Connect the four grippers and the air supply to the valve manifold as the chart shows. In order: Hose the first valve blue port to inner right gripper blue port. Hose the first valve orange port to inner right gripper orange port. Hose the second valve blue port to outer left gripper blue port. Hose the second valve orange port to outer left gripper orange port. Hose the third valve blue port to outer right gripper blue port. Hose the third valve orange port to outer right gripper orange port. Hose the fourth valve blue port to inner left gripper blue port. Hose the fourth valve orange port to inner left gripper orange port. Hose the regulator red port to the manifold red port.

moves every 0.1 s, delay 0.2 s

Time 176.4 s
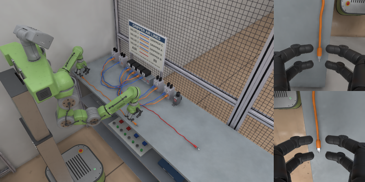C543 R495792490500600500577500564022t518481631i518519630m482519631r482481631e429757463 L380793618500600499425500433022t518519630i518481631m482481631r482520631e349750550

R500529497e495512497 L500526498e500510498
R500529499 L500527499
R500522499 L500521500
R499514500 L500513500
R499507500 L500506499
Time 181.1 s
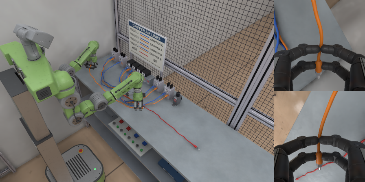C543 R505784502506595471515528595000t518492629i518507629m482510628r482488629e439738477 L397779627473596510404473498000t519508629i518494629m482488629r482511628e367741563

B507501500
B508501500
B509501500
Ri500470474 B509501500
B510501500
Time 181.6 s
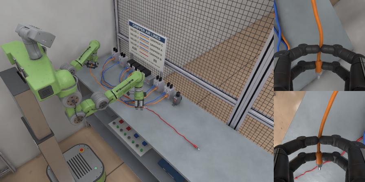C543 R507784505506595471515528595000t518492629i518507629m482510628r482488629e441738480 L399779629473596510404473498000t519508629i518494629m482488629r482511628e369741565

B510501500
B510501500
B510501500
B510501500
B509501500
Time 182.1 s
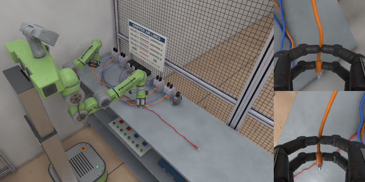C543 R511784509506595471515528595000t518492629i518507629m482510628r482488629e444738483 L403779633473596510404473498000t519508629i518494629m482488629r482511628e373741569

B507501500
B506501500
Rt500519485 B505501500
B504500500
hold
